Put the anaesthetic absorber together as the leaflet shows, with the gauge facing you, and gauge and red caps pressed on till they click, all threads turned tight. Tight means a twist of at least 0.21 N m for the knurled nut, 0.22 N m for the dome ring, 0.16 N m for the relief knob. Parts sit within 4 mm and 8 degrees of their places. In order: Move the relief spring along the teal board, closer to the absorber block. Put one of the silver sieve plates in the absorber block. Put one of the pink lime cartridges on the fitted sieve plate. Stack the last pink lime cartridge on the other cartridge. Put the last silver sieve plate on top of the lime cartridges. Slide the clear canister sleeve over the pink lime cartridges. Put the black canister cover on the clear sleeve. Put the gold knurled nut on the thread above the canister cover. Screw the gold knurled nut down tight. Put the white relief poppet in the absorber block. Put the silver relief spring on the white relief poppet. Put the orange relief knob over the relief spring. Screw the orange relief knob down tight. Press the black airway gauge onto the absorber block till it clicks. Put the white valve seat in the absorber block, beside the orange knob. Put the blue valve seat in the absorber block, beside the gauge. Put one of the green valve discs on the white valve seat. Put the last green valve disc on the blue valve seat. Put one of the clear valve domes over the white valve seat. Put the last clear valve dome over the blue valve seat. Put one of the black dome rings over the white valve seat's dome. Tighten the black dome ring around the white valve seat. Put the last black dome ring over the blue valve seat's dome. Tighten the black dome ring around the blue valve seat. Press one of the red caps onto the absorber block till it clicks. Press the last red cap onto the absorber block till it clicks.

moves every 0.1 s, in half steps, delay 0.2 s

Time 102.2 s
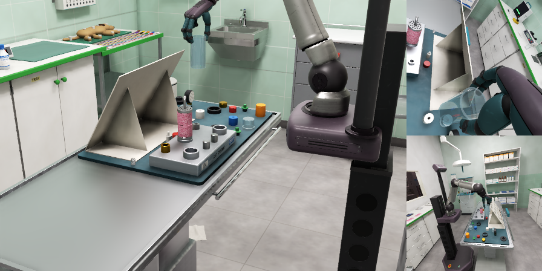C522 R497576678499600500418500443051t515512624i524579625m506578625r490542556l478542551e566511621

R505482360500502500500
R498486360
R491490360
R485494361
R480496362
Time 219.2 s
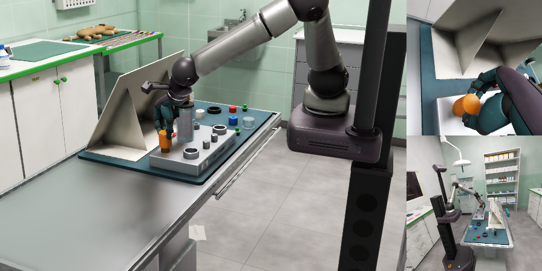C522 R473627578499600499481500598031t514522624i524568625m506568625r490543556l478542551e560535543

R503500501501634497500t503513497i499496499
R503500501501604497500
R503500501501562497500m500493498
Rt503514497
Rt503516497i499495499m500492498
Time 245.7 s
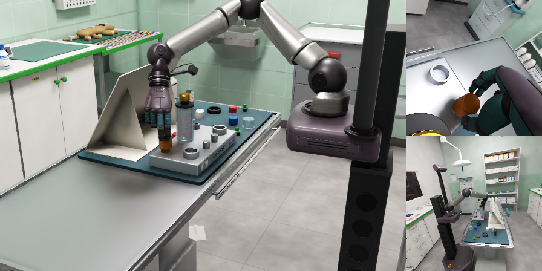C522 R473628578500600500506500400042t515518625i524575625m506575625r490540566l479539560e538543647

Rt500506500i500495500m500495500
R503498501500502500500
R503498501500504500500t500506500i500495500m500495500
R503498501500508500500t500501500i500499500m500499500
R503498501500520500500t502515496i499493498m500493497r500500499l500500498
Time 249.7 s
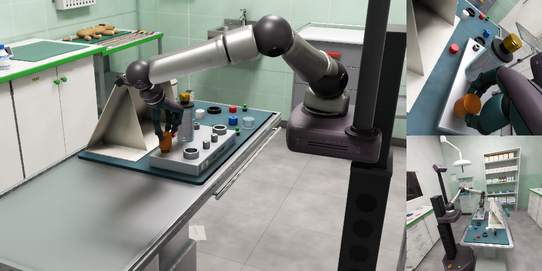C522 R473628578500600501559499581030t510524624i524568625m506570625r490543556l478542551e542550544

R504498502498504501500
hold
hold
R504496502500500500500t509516497i498494499m500493498
Rt504506499i499498499m500497499
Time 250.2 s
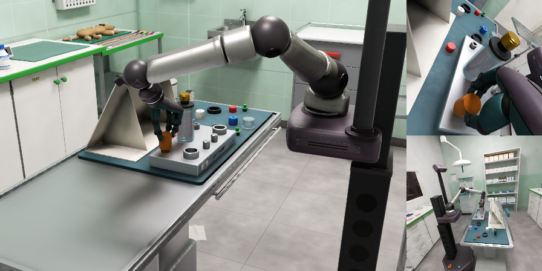C522 R473628578500600500561500580030t512524624i524568625m506569625r490543556l478542551e542550544

Rt500499500i500501500m500501500
Rt500497500i500503500m500503500
Rt500496500i500505500m500505500
Rt502493500i500508500m500507500r500499502l500500502
Rt503494500r500498506l501498505
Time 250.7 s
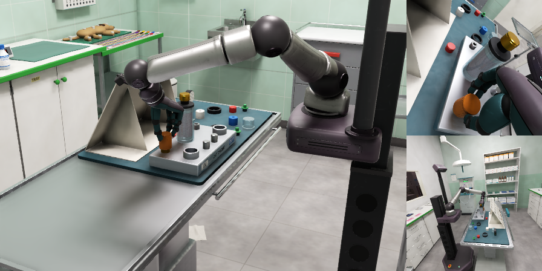C522 R473628578500600500560500580039t511520624i524573625m506573625r490543556l478542551e542550544

R503500501t503497500i499504500r500499505l501497505
Rl501498505
Rr500498503l500500503
R503500501r500498504l500500502
Rl500500502
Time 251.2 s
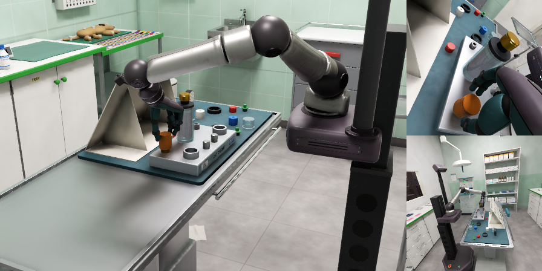C522 R473628578500600500561500580048t515515624i523578625m506578625r490540563l478540558e542550544

Rr500500502
Rr500501501
Rr500501501
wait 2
R503486501
R503468501
R502444503500494500500
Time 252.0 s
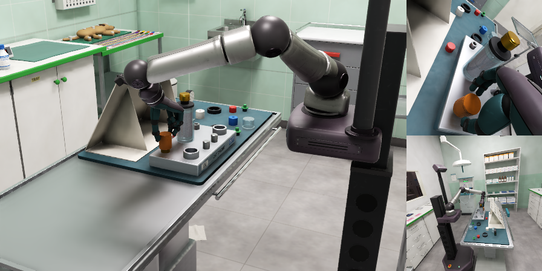C522 R473628578500600500561500580048t515515624i523578625m506578625r490540566l478539559e542550544

R502424506500490500500
R502402513500482500500
R502388525500476500500
R507388546500468500500
R512398569500462500500
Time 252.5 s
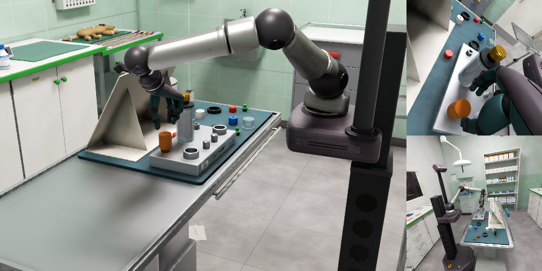C522 R473612580500600500553500585048t515515624i523578625m506578625r490540566l478539559e546542546

R519424590500458500500
R526450608501456502500
R532478618501454502500
R538496623501454502500
R542512625500454500500
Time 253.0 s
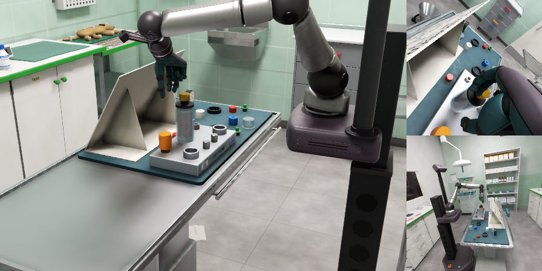C522 R475597595500600500529500596048t515515624i523578625m506578625r490540566l478539559e557527554

R544522624500454500500
R544530624501454502500
R544534624501456502500
R544536624501456502500
R542536625501456502500
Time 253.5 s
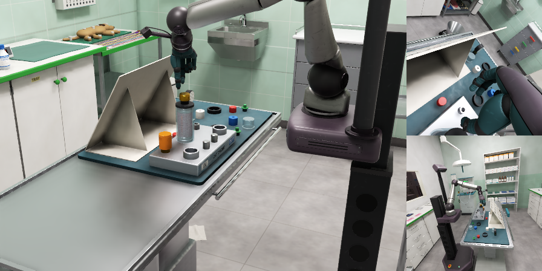C522 R484601624500600499493501600048t515515624i523578625m506578625r490540566l478539559e565516566

R540536625501456502500
R537536624501456502500
R533536627501456502500
R531536626501456502500e484486595
R525532620501460502500e482492596
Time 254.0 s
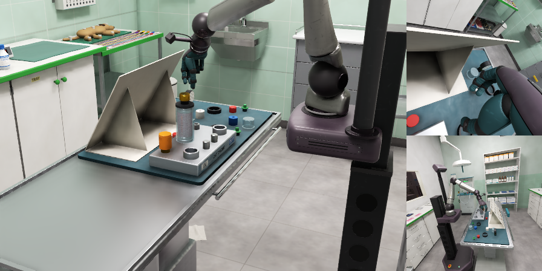C522 R492609650501600499461501592048t515515624i523578625m506578625r490540566l478539559e566510582

R521526611501464502500e483496598
R514522604501466502500e491498602
R509520600501466502500e497502608
R507520598501468502500e502506612
R501518603501466502500e505514619
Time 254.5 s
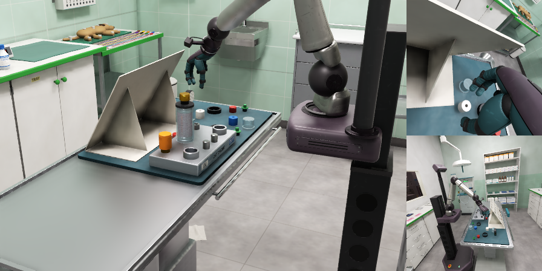C522 R495615671501600499439501579048t515515624i523578625m506578625r490540566l478539559e563509603

R494518610501462502500e507522630
R485520618499460503500e509534640
R474520620499458503500
R467524610499462503500
R465532588499466503500
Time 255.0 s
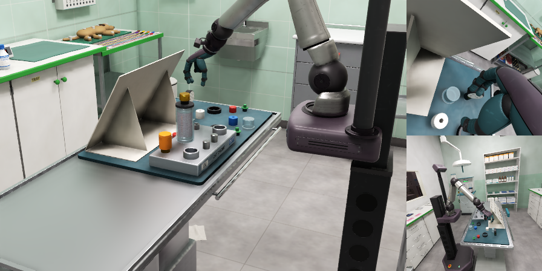C522 R493620693501600500421501561048t515515624i523578625m506578625r490540566l478539559e563515629

R470534560499476503500
R482524531
R493510512501494502500
hold
hold
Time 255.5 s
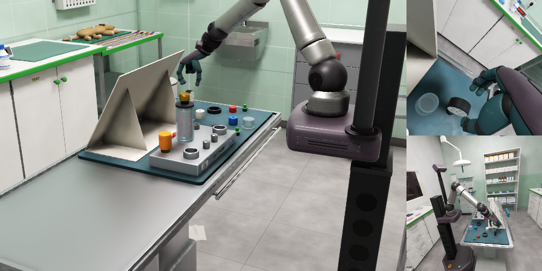C522 R487625708500600499410501544048t515515624i523578625m506578625r490540566l478539559e562523645

hold
hold
hold
R501498497
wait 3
R501514497500498500500t500505500i500496500m501496500
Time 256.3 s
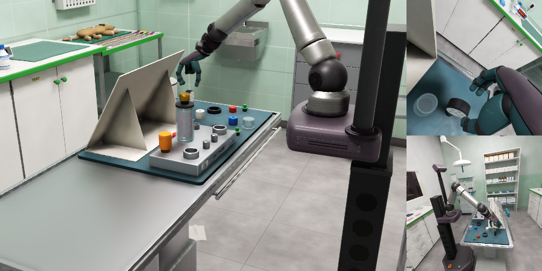C522 R487625708500600500410500544048t515515624i523578625m506578625r490540566l478539559e562523645

R501530497m501495500
R501542497t500505500i500496500
R502542499t500504500i500496500m500496500
R501540497i500499500m500498500
R502536499t501514497i500494499m499493498r500500498l501500498
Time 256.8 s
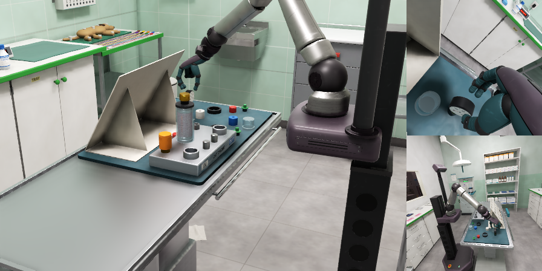C522 R487632708500600500410500543036t515521624i523572625m507572625r490540566l478539559e562526648

R502526499t500504499i500498500m500498499r500500499l501500500
Rt501511497i500494499m500494498r500500498l501500498
Rt500493502i500501501m500503502r500500501l500500501
Ri500502501
hold
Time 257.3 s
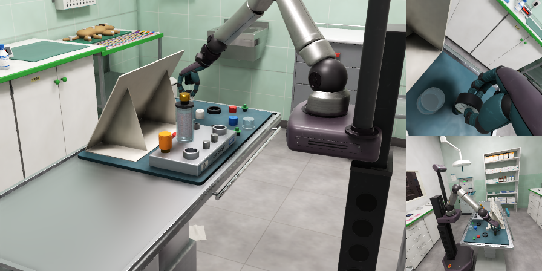C522 R487636708500600500410500543022t516530623i523568625m506567624r490540564l479539558e561528651

hold
R502500499t500506500i500495500m500494500
hold
Rt500507500i500494500m500494500
Rt500505500i500494500m500494500
Rt500505500i500494500m500497500
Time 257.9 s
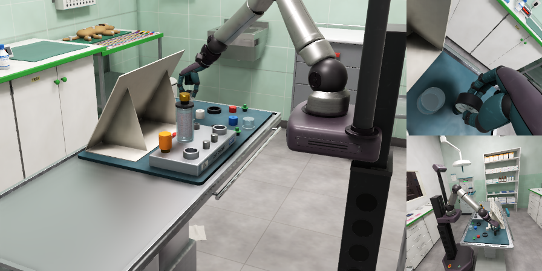C522 R487637708500600500410500543022t515528625i523566626m506565626r490540566l479539559e561528651

Rt500505498i500497499m500497498
Rt501516495i499494498m500493497r500500498l500500498
Rt502524491i498490496m500489495r500500497
R502492499t503526490i498488495m499488494r500500497l501500497
R502480499t503526490i498487495m499487494r500500497
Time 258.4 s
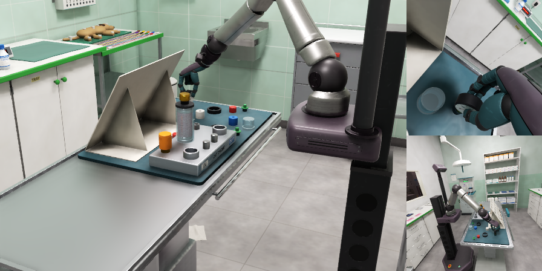C522 R487637708500600500410500543018t515531624i524563626m506563626r490540565l478540558e561528651

R506462491r500500497l501501498
R511450476r500500497l501501498
R520446451500498500500r500500497l500500498
R526450420l500500498
R529458395500496500500r500501497l500500498
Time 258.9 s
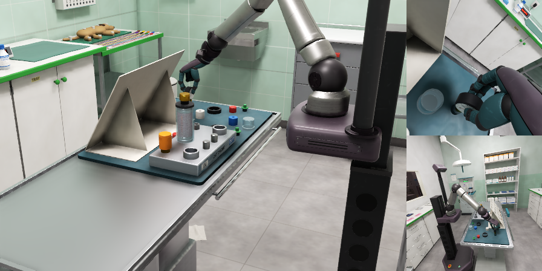C522 R488630705500600500410500543017t516531624i523563625m506562625r490540560l479540554e563524646

R526466380
R521472373l500501498
R517474369
R513476367r500501499
R508478367
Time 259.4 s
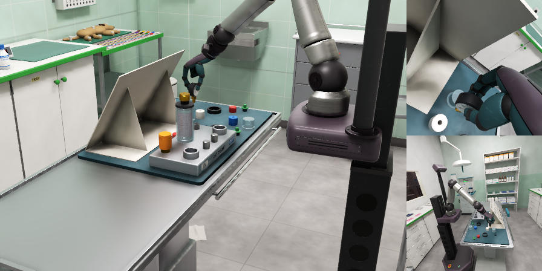C522 R492623684500600500409500542016t516531624i523563625m506562625r490541557l478541552e571512631

R507480369
R505482370r499502499
R505484370
R504484372498502501500
R505486374
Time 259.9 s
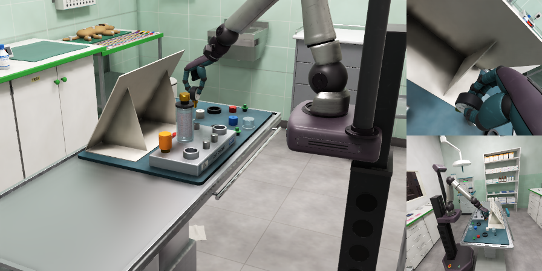C522 R494619653500600500409500541016t516531624i523563625m506562625r490543556l478541551e575506612

R506490379e531490434
R505498389e526494449
R506512412
R506522441
R503518469
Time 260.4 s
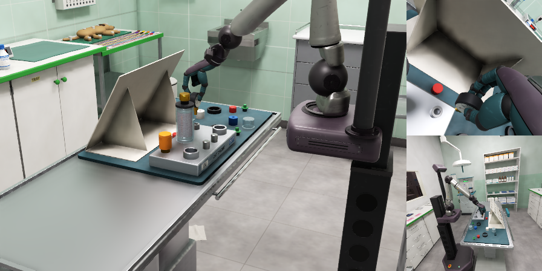C522 R495618629500600500409500542016t516531624i523563625m506562625r490543556l478541551e580504598

R503510486
hold
hold
hold
hold
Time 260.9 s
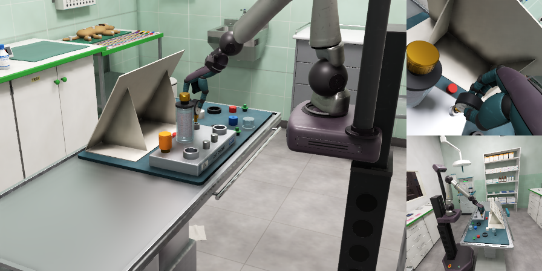C522 R495620625500600500409500542016t516531624i523563625m506562625r490543556l478541551e579505595

hold
R502498503
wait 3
R504504502501498497500
R504508502502496496500
R504514502502496496500
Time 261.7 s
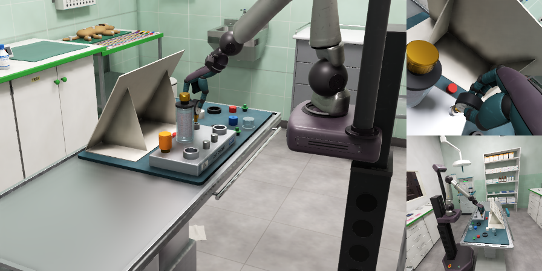C522 R495620625500600500409500542016t516531624i523563625m506562625r490543556l478541551e579505596

R503518501
R503522501
R503522501
R503516501
hold
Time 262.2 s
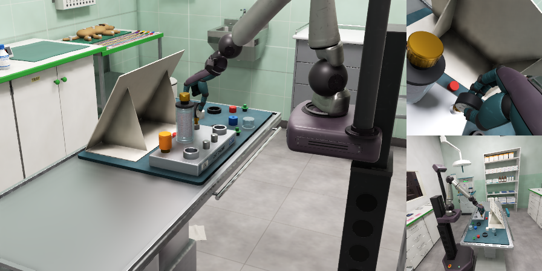C522 R495624625502600501409501540016t516531624i523563625m506562625r490543556l478541551e575506596

hold
hold
R503506501
R501512502
R501518502
R503524501
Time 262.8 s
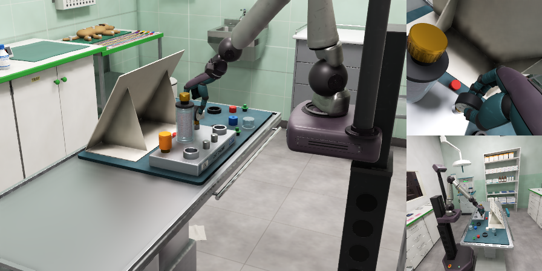C522 R495626625502600501409501540016t516531624i523563625m506562625r490543556l478541551e573506596

R503528501
R504528502
hold
hold
hold
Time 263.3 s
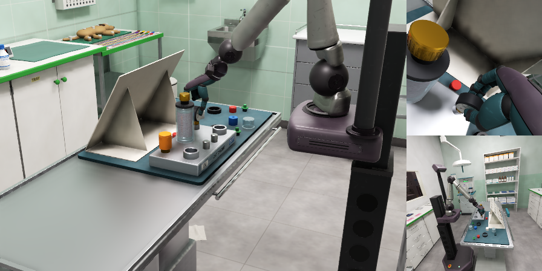C522 R495627625501600501409500540016t515530624i523561624m506561624r490543556l478541551e571506596

R506514501
R506504501
R506496501
R506492501
R503492501
hold
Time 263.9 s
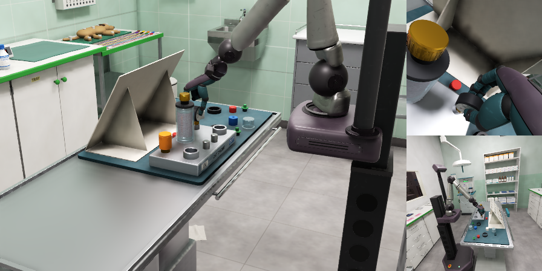C522 R495626625502600501409501540017t516530624i523562625m506562624r490543556l478541551e573506596

R503494501
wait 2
R503496501t501514496i499494498m500493498
R503498501t500499500i500499500m500499500
R503500501t500498500i500502500m500502500
Rt500496500i500504500m500504500
Rt500493500i500508500m500508500r500499502l500499502
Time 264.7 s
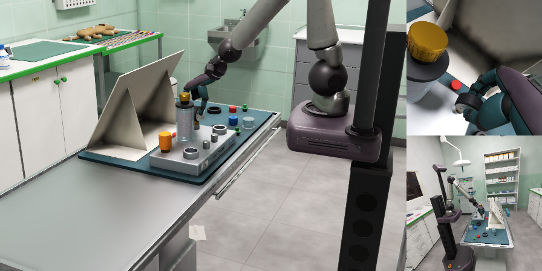C522 R495626625502600501409501540021t516528625i523564625m506563625r490543556l478541551e573506596

Rm500507500r501496503l501497503
Rt500497500i500503500r500499505l501498505
Rr500499503
R504490502t500495500i500505500m500505500r500501505
R504476502l500500502
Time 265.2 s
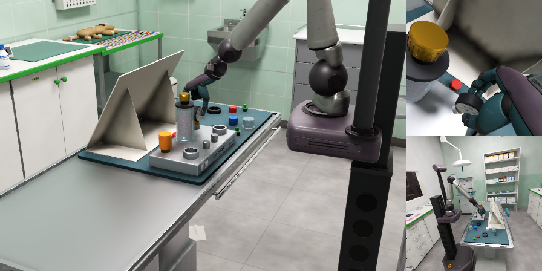C522 R495626625502600501409501540034t515522625i523570625m507571625r490541560l479539556e573506596

R505464511500496500500r500501503
R506460527500492500500r500500502l500500502
R507468543500488500500
R506484553500486500500l501500502
R506500556500486500500r500499501e505502554
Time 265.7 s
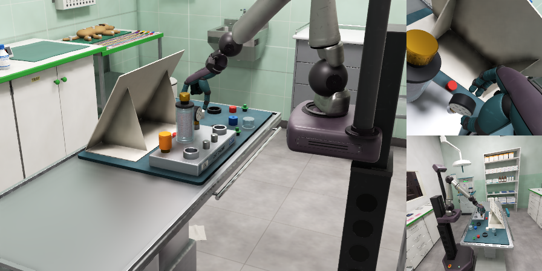C522 R496620630502600501407502536044t515517625i523576625m507576625r490541565l478539559e579505601

R505508559499486503500e497504557
R505512559499486503500e496506563
R507516565501484502500e499510578
R508522574500482500500e501518593
R506526582500480500500e504524603
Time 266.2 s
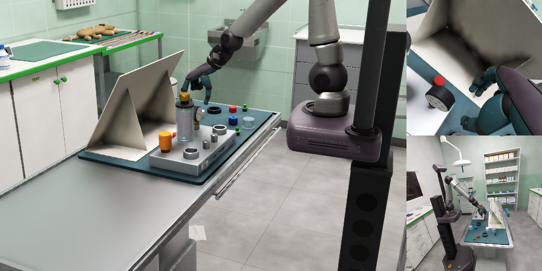C522 R496623642502600501403501526044t515517625i523576625m507576625r490540566l479539560e579506613

R505530595499476503500e509534619
R506536611499470503500e515548634
R508540624499466503500e518560639
R508544631499464503500e516568633
R508540624499466503500e511568615
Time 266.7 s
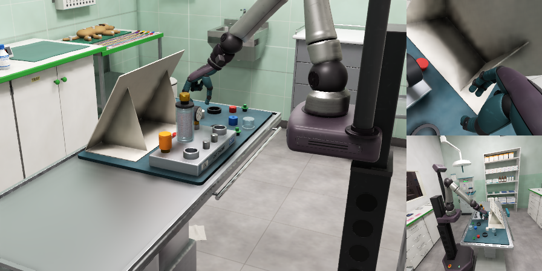C522 R497629661501600501400501508044t515517625i523576625m507576625r490540566l479539560e580513638

R509534607498472501500e507562591
R509524578498480501500e506548563
R507514543
hold
R502500503
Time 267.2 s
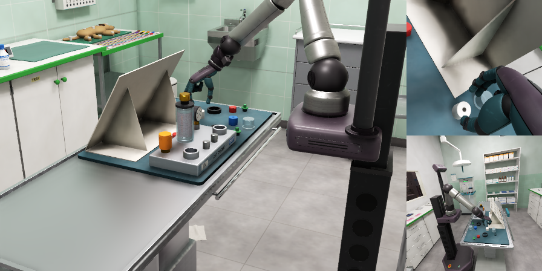C522 R498636682500600499401500490044t515517625i523576625m507576625r490540566l479539560e582525656

hold
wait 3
R499498496
hold
hold
hold
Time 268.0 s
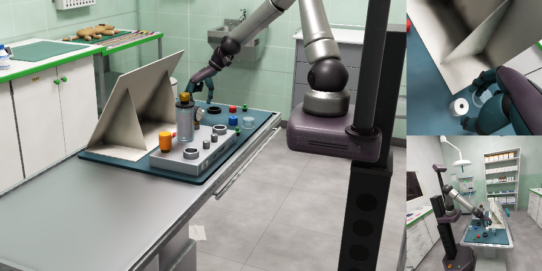C522 R498636682500600500401500489044t515517625i523576625m507576625r490540566l479539560e582525656

hold
R501518497502498499500
R501538497
R501548497
R502544499
R503528498
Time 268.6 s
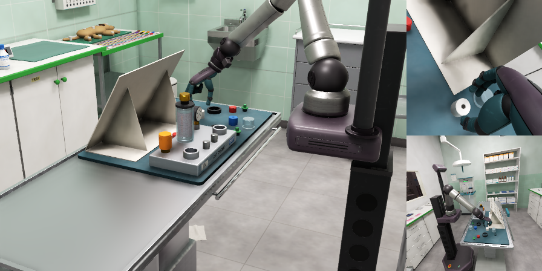C522 R498641682501600500401501489044t515517625i523576625m507576625r490540566l479539560e581528659

hold
hold
R501500497
hold
hold
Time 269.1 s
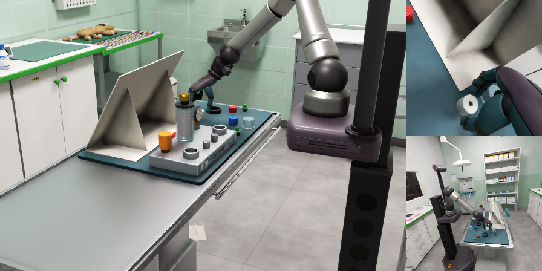C522 R498645682501600500401501488044t515517625i523576625m507576625r490540566l479539560e581530661

R502500499t500506500i500496500m500496500
hold
R502500499i500496500m500496500
Rt499505500i500496500m500496500
Rt499505500i500496500m500496500
Ri500496500m500496500
Rt500500499i500501500m500498500
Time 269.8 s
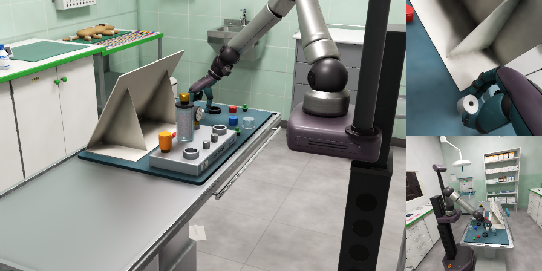C522 R498645682501600500401501488031t515524625i523570625m507570625r490540566l479539560e581530662

Rt501506498i500498499l500500499
R502492499t501512497i500496499m500496498r500500497l500500498
R502478499t501514497i499494499m500495498l501500497
R499460488501502502500r500500497
R497442471501506502500m499494498r500500497l501500497
